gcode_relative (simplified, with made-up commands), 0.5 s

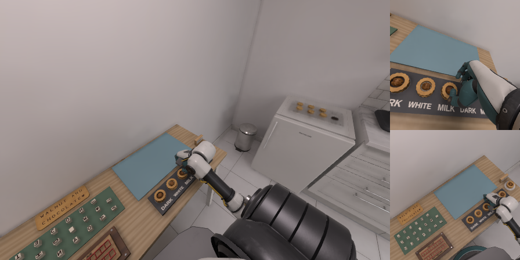R 401 -252 76, 2 24 -97, 100 -8 0, 18, tips 17 24 107, 17 70 108, 6 44 74, -10 40 65, -21 40 59. Base. Camera 61 -59 661, 58 -49 -65, -64 -77 1

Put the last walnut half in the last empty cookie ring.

G91 G1 X22.4 Y-51.0 Z32.3 A0.0 B0.0 C1.2 S68.3
M100 (thumb) -0.3 -34.6 17.7
M100 (index) -1.8 32.9 17.2
